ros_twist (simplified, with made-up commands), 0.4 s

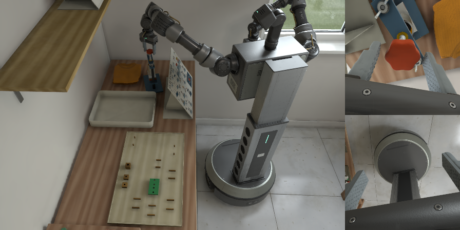R 378 -87 995, 0 0 -100, 0 -100 0, 110. L 468 588 1083, 0 0 -100, 71 70 0, 63. Base. Camera -1020 764 2063, 67 -14 -73, -23 -97 -2

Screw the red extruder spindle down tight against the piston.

right_twist: {linear: {x: 0.000, y: 0.000, z: 0.000}, angular: {x: 0.00, y: 0.00, z: 0.00}}
right_gripper: {position: 0.110}
left_twist: {linear: {x: 0.000, y: -0.001, z: 0.001}, angular: {x: 0.00, y: 0.00, z: 1.93}}
left_gripper: {position: 0.063}
cmd_vel: {linear: {x: 0.000, y: 0.000}, angular: {z: 0.000}}
